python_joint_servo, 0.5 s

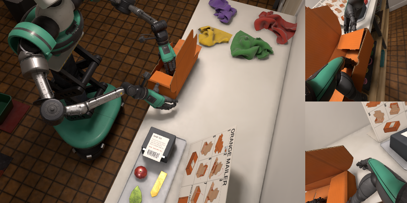R joints 71 49 -78 101 37 -38 122, 616 -77 870, 26 79 -55, 86 -45 -24, 96, tips 10 -18 120, 21 106 124, 4 107 126, -13 107 122, -28 104 102. L joints 45 34 -38 100 51 -75 -10, 540 118 821, 0 10 -100, -67 74 7, 94, tips 16 9 123, 21 -106 124, 1 -94 126, -13 -107 122, -28 -104 102. Torso joints 214. Base. Camera 819 -864 2073, -18 51 -84, 94 34 0
right.servo_j([1.234, 0.858, -1.357, 1.762, 0.650, -0.655, 2.135])
right.gripper.move(0.096)
right.move_thumb(0.010, -0.018, 0.120)
right.move_index(0.021, 0.106, 0.124)
right.move_middle(0.004, 0.107, 0.126)
right.move_ring(-0.013, 0.107, 0.122)
right.move_little(-0.028, 0.104, 0.102)
left.servo_j([0.794, 0.600, -0.666, 1.751, 0.893, -1.301, -0.176])
left.gripper.move(0.094)
left.move_thumb(0.016, 0.009, 0.123)
left.move_index(0.021, -0.106, 0.124)
left.move_middle(0.001, -0.094, 0.126)
left.move_ring(-0.013, -0.107, 0.122)
left.move_little(-0.028, -0.104, 0.102)
torso.move(0.214)
base.move(0.000, 0.000, 0.000)

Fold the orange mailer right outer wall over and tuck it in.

right.servo_j([1.220, 0.811, -1.345, 1.746, 0.570, -0.719, 2.203])
right.gripper.move(0.093)
right.move_thumb(0.022, -0.008, 0.124)
right.move_index(0.021, 0.105, 0.125)
right.move_middle(0.004, 0.107, 0.125)
right.move_ring(-0.013, 0.106, 0.122)
right.move_little(-0.027, 0.104, 0.102)
left.servo_j([0.809, 0.575, -0.692, 1.694, 0.912, -1.325, -0.204])
left.gripper.move(0.096)
left.move_thumb(0.015, 0.008, 0.122)
left.move_index(0.022, -0.106, 0.125)
left.move_middle(0.014, -0.123, 0.122)
left.move_ring(-0.012, -0.107, 0.122)
left.move_little(-0.028, -0.104, 0.103)
torso.move(0.213)
